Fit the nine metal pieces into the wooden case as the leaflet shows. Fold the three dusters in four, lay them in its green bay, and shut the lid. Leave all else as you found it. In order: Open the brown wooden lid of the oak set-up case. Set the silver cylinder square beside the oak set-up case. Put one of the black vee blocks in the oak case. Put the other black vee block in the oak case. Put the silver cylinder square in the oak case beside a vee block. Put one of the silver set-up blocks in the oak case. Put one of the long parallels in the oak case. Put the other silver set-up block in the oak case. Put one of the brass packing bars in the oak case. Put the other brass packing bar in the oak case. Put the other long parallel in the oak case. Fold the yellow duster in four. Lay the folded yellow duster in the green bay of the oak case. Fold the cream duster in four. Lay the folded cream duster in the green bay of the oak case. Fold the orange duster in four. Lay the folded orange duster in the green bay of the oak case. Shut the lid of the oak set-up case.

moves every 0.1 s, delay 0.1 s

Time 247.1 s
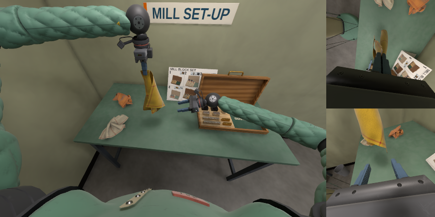C547 R525635379410542513514499599059e672603291 L477575380500600500505500600002e357522340 E503547

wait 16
L499499498500497500500
L499499498500495500500
L499498499500492500500
L499498499500488500500
L499499499500485500500
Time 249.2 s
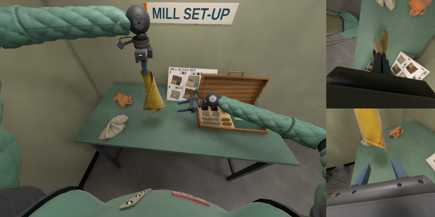C547 R525635379410542513514499599059e672603291 L477575380500600500499500600002e357521340 E503547

L499499498500483500500e504497502
L499499499500482500500
L499498499501481500500
L499498499501481500500
L499498498500481500500
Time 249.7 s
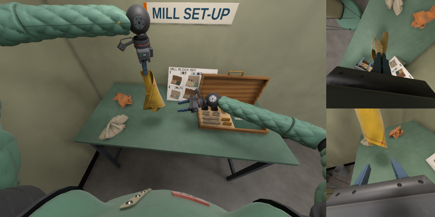C547 R525635379410542513514499599059e672602291 L477575380500600500469500595002e358519339 E503547

L499499498500482500500
L499499499500482500500e503497502
L499499499500482500500
L499498499500481500500
L499498498500481500500
